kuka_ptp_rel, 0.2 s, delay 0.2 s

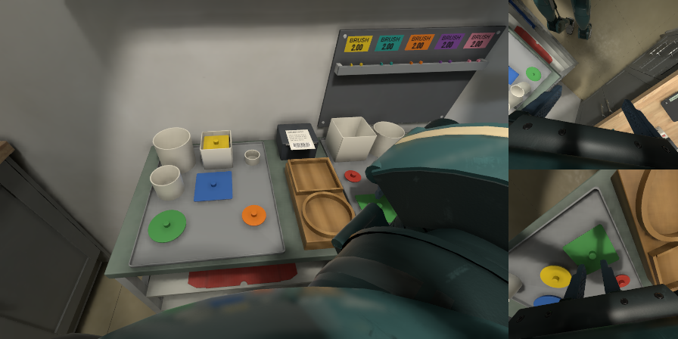R joints 90 135 -111 126 -110 66 -131, 150 -546 919, 11 -14 -98, 80 60 0, 27. L joints 151 59 -112 109 -51 109 -129, 331 278 1273, 0 0 -100, 0 100 0, 110. Torso joints 446. Base. Head -40 45. Camera 91 -53 1377, 54 -46 -71, -65 -76 0

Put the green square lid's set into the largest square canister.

R: PTP_REL {A1 0.24, A2 0.03, A3 -0.17, A4 -0.04, A5 -0.12, A6 0.08, A7 -0.04}
L: PTP_REL {A1 -0.03, A2 0.04, A3 -0.02, A4 0.08, A5 -0.04, A6 -0.05, A7 0.02}
